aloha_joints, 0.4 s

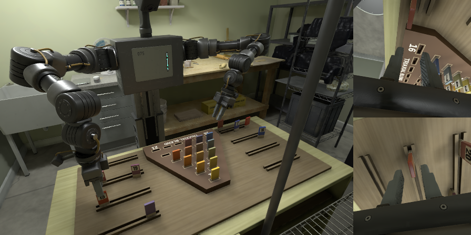R joints 102 38 -121 80 -68 13 44, 585 -376 100, 0 0 -100, -100 4 0, 30. L joints 99 55 -112 131 -53 2 72, 392 232 116, -1 -40 -92, 100 -4 0, 29. Torso joints 850. Base. Camera 1085 -324 571, -80 37 -46, 44 90 -4
[1.733, 0.964, -1.961, 2.294, -0.922, 0.027, 1.248, 0.27, 1.776, 0.663, -2.111, 1.401, -1.192, 0.229, 0.774, 0.27, 0.850, 0.000, 0.000, 0.000]

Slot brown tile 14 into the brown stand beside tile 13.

[1.707, 1.123, -1.985, 2.274, -0.883, 0.085, 1.075, 0.27, 1.771, 0.661, -2.112, 1.396, -1.188, 0.228, 0.773, 0.27, 0.853, 0.000, 0.000, 0.000]
